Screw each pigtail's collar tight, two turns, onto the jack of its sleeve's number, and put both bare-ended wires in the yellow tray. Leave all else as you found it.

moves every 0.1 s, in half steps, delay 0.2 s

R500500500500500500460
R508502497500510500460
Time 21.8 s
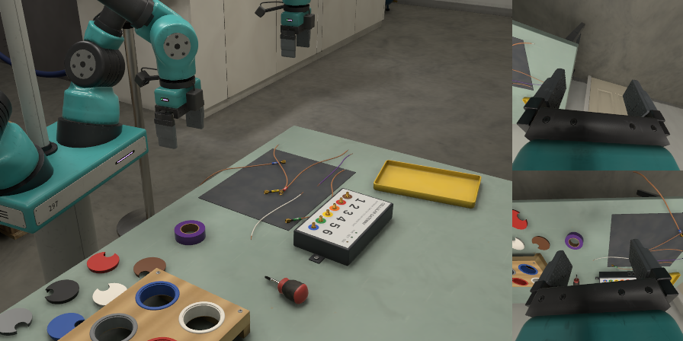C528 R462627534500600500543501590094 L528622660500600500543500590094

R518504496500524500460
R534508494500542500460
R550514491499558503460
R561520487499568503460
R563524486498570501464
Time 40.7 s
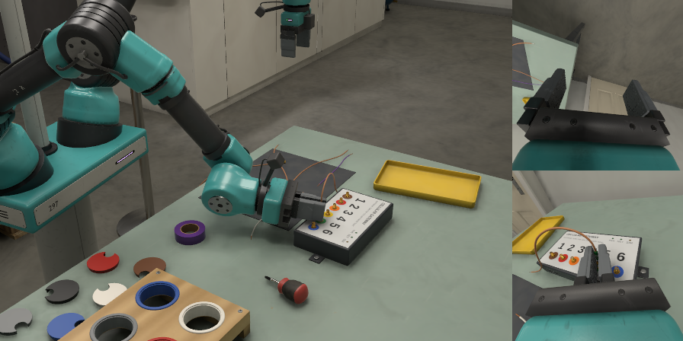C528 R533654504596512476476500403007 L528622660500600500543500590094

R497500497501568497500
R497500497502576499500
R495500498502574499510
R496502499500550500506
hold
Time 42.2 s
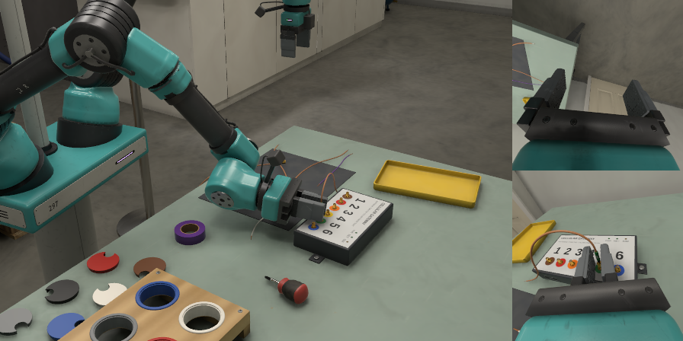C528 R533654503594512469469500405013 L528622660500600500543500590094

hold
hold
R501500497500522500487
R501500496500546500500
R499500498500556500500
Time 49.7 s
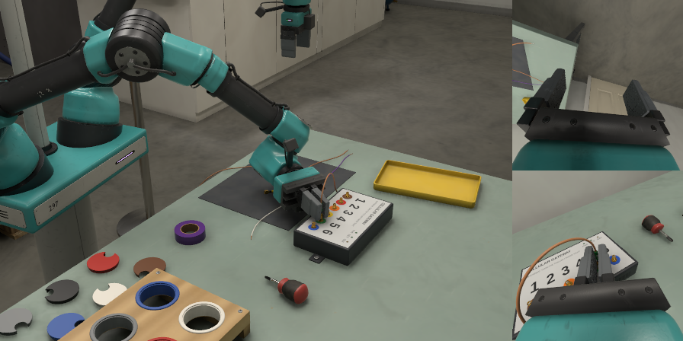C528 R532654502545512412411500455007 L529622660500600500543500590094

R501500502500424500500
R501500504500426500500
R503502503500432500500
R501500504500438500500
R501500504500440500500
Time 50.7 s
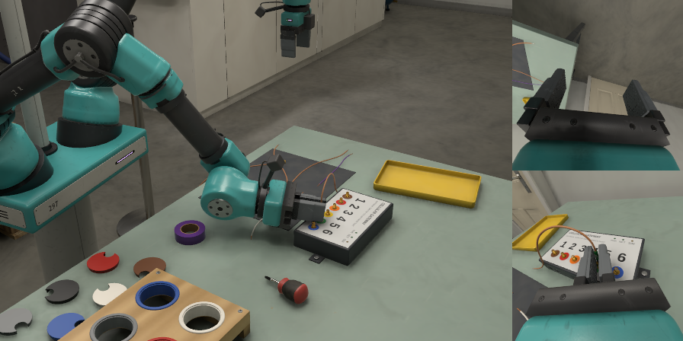C528 R533654504598512486486500401008 L529622660500600500543500590094

R499500496500556500500
R497500497500560500500 L500500500
R497500497502564499500
R497500497502568499500
R495500498502572499500
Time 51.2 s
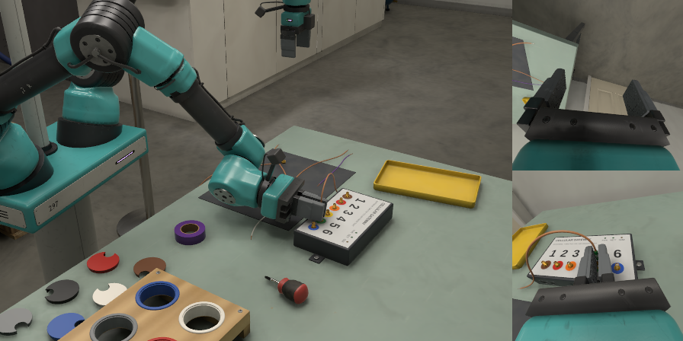C528 R533654503588512454454499411007 L529622660500600500543500590094

R493500498502574499510
R494502500502554499506
R499502503502518499500
R502498499499472498500
R504498501499436498500 L499500498
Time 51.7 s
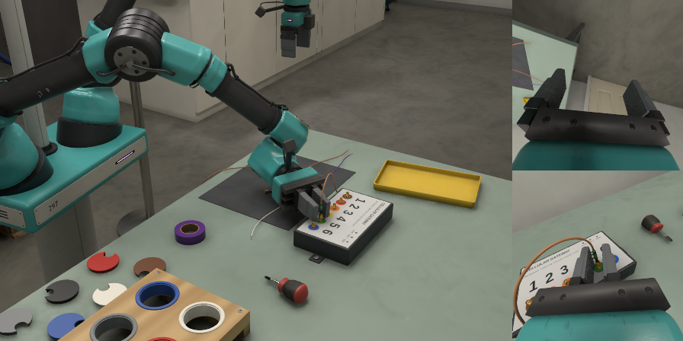C528 R532654502545512412411500454017 L529622660500600500543500590094

R505498502500424500500
R503500503500428500500 L500500500
R501500504500432500500
R501500504500434500500
R501500504500438500500
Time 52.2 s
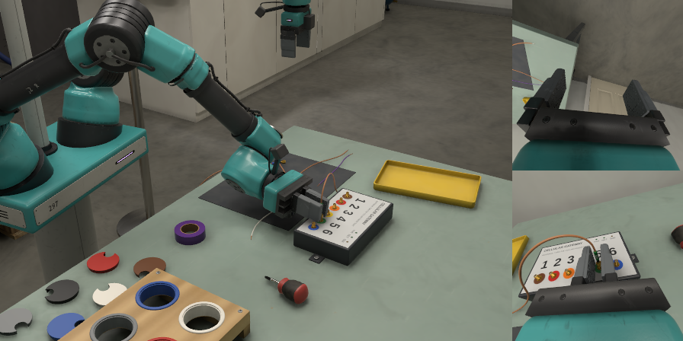C528 R533654503581512443442500418013 L528622660500600500543500590094

R501502504500442500500
R499502504500460500500
R497500503500482500500
hold
hold
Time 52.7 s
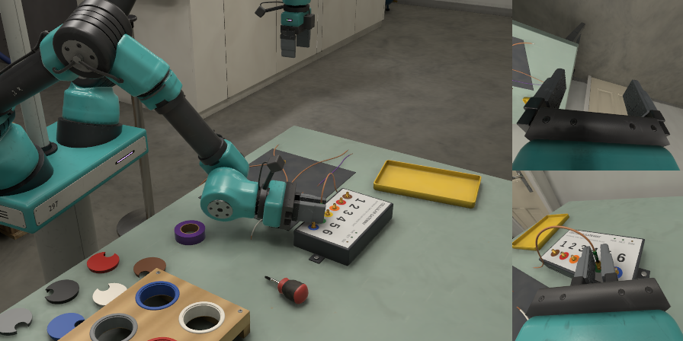C528 R533654504599512489489500401013 L528622660500600500543500590094

R501500497500524500487
R501500496500546500500
R500500500500558500500
R499500496500562500500
R499500496500564500500 L500500500
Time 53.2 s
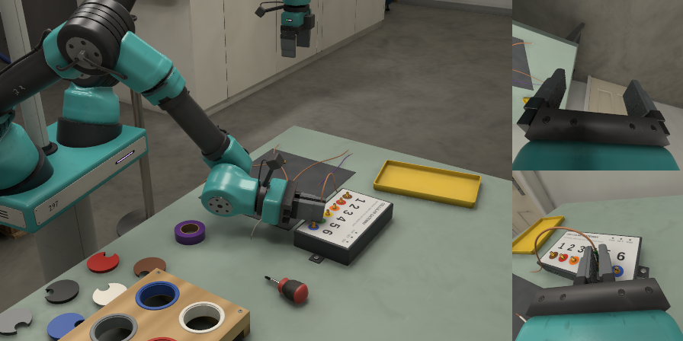C528 R533654504596512476476500403008 L528622660500600500543500590094

R497502497502568499500
R497502497502574499500
R495502498502574499510
R496502499502552499506
R496502499502518499500
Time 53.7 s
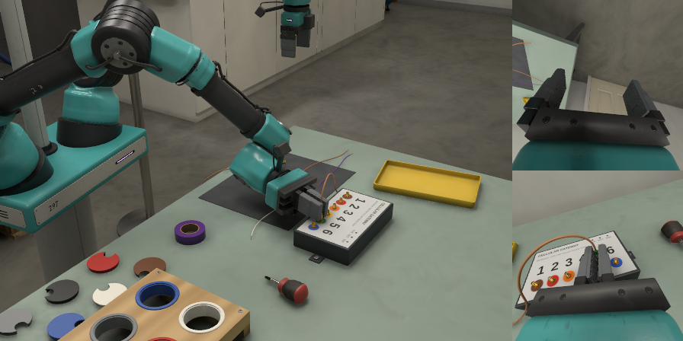C528 R532654503569512428428500431007 L528622660500600500543500590094

R500502500500472500500
R502500499500436500500
R502500499500424500500
R500500500500428500500 L499500498
R502502506500432500500
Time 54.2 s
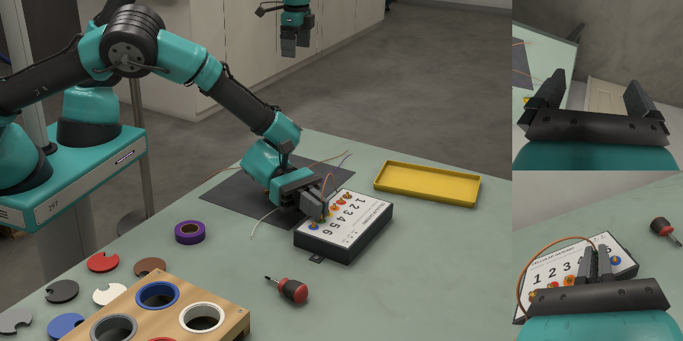C528 R532654503563512423423500436011 L528622660500600500543500590094

R501500504500436500500 L500500500
R501500504500440500500
R499500504500446500487
R498502505501462502500
hold
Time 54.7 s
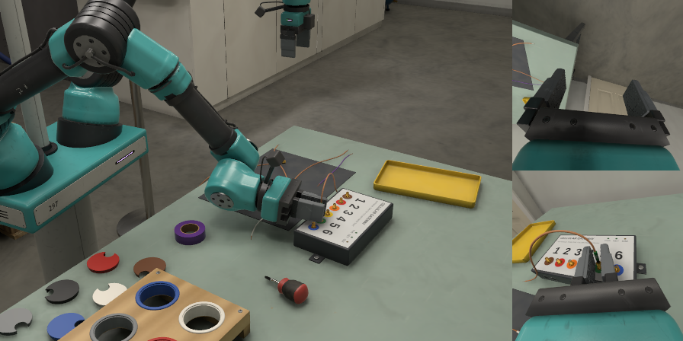C528 R533654503596512473473500404013 L528622660500600500543500590094

R500500500500514500500
R501500496499540498500
R501500496500556500500
R501500496500560500500
R499500496500564500500 L500500500
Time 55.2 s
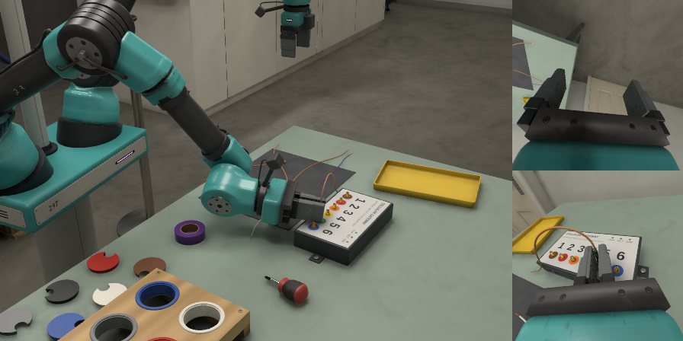C528 R533654504596512476476500403008 L528622660500600500543500590094

R499500496502568499500
R496500495501574497500
R495500498501574497510
R496502499502552499506
hold
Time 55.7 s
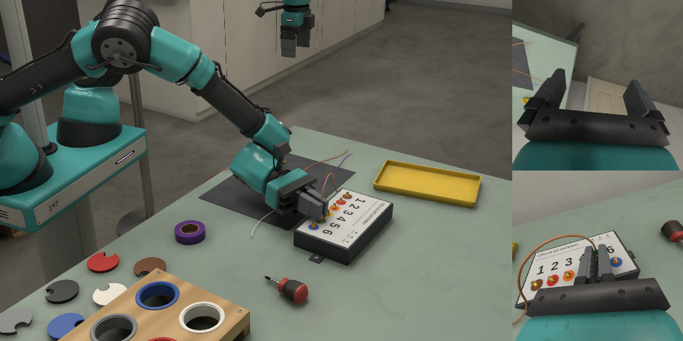C528 R532654503563512424423500436007 L528622660500600500543500590094

R502498499500472500500 L500500500
R504498501500436500500
R504498501499424498500
R503502503500426500500
R501502504500432500500
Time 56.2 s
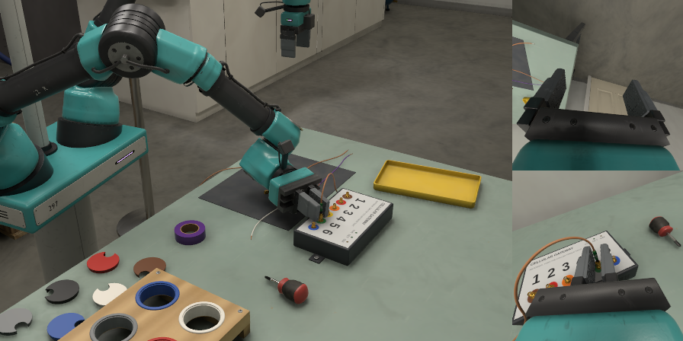C528 R532654502563512423422500437013 L528622660500600500543500590094

R501500504500436500500
R501500504500440500500 L500500500
R499500504500446500487
R499502504500462500500
R498500501
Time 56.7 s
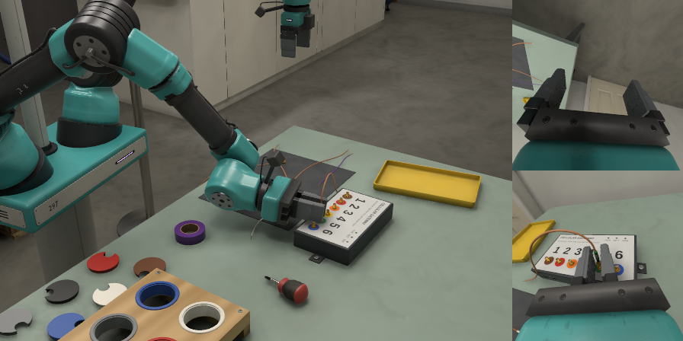C528 R533654503596512474473500404013 L528622660500600500543500590094

R500500500500510500500
R499500498500534500500
R499500498500546500500
R497500499500550500500 L500500500
R497500499502552499500
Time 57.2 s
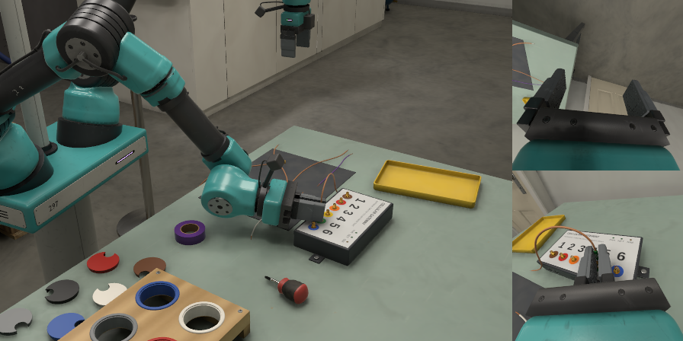C528 R533654504597512478478500402007 L528622660500600500543500590094

R497500499502552499500
R496500501502532499500
hold
hold
R496500501 L500500500
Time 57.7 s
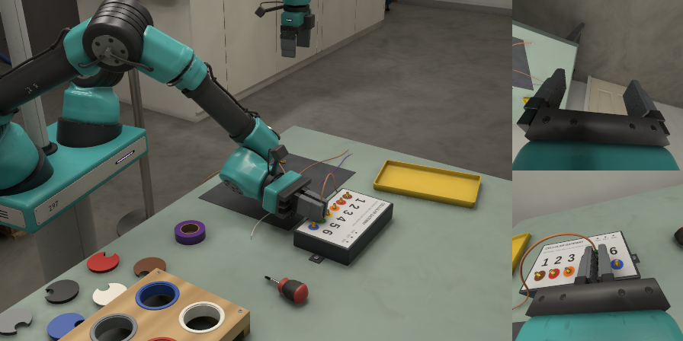C528 R533654503579512440439500421007 L528622660500600500543500590094

R496500501500502500500
R496500501500510500500
R496500501501518502500
R496500501501520502500
R496500501500520500500
R496500501500520500500
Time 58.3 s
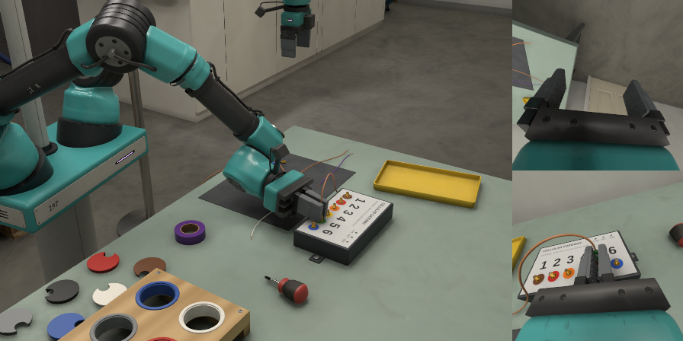C528 R532654503576512436435500424007 L528622660500600500543500590094

R496500501500522500500
R496500501500522500500
R496500501502522499500
R496500499502522499500
R496500501500520500500
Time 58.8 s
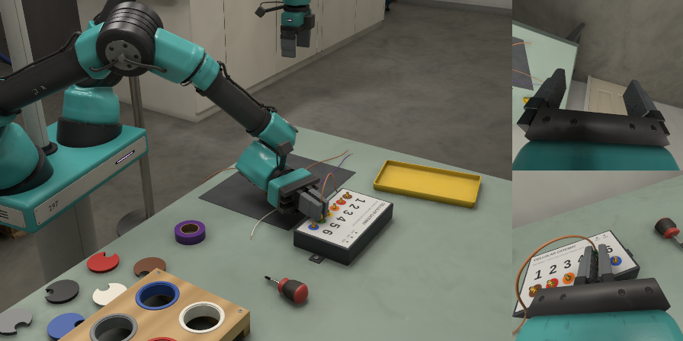C528 R532654503561512422421500438008 L528622660500600500543500590094

R496500501500514500500
hold
hold
R500500500500500500500
hold
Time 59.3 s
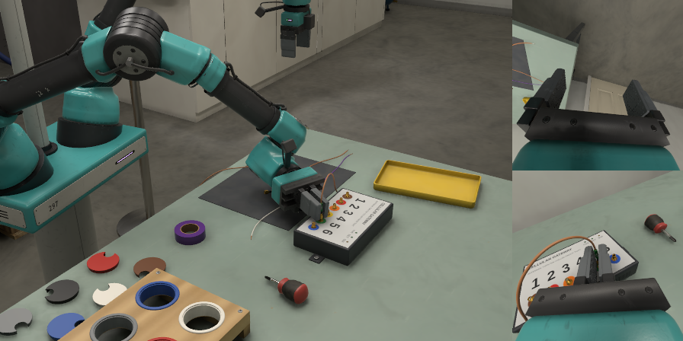C528 R532654503551512415414500449008 L528622660500600500543500590094

hold
hold
R500500500500500500510
R500500500500500500506
hold
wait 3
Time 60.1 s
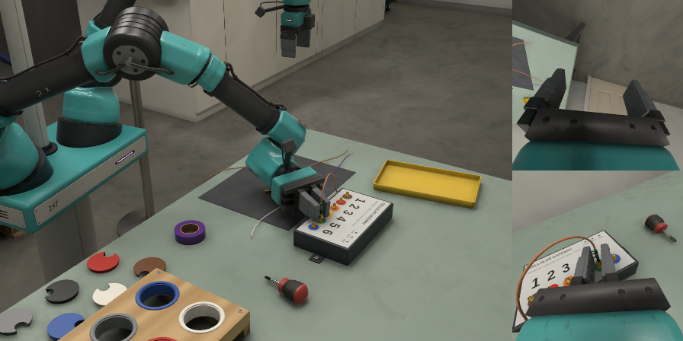C528 R532654503551512415414500449014 L528622660500600500543500590094

R486496522499498504500
R475490543501488510500
R471482555509464514500
R470478553517444517500 L500500500
R468474554522434520500
R468476554524430521509
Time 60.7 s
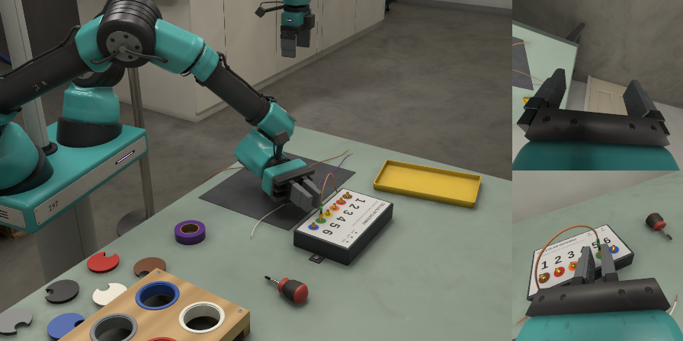C528 R528652510560518422422497438014 L529622660500600500543500590094

R468480554526432525500
R467482556524432527500
R468486554519438529500
R469490551515442531500
R477496542510452528500
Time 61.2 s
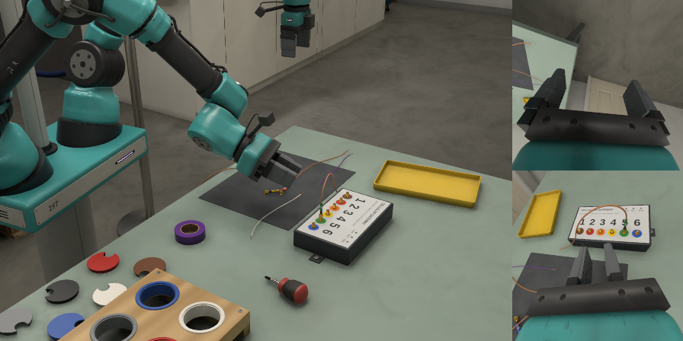C528 R520646523585542470466501406023 L528622660500600500543500590094

R482500527504468524500
R490500519502478518500
R491500516501482515500
R489502517499482515500
R490502519499482515500
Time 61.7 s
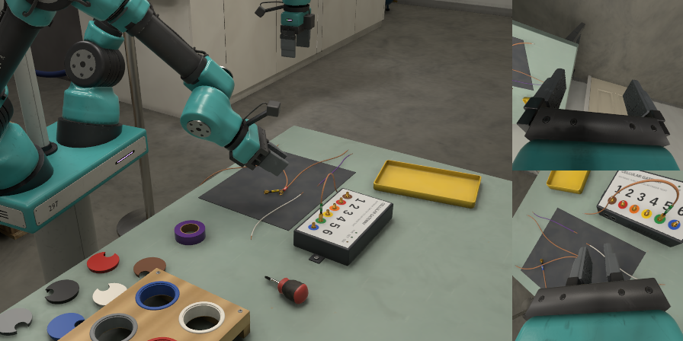C528 R513645535575565511508507401023 L528622660500600500543500590094

R490504514498486513500
R491504505496490512500
R494502506498490511500
R496502514500488511500
R498502511499490509500
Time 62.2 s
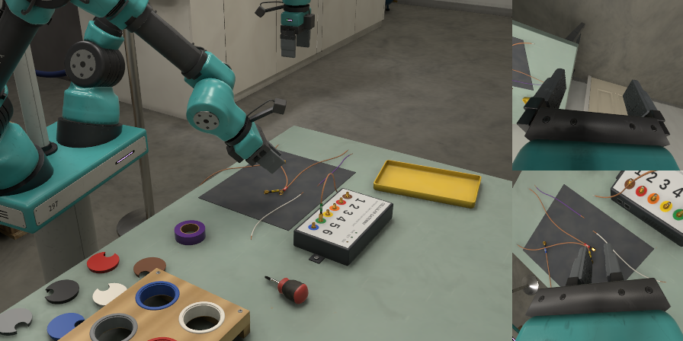C528 R510646538564574519521507402023 L528622660500600500543500590094

R494504508497492510500
R494504508497492510500
R494504508497492510500
R494502508497492510500
R496502508497492510500
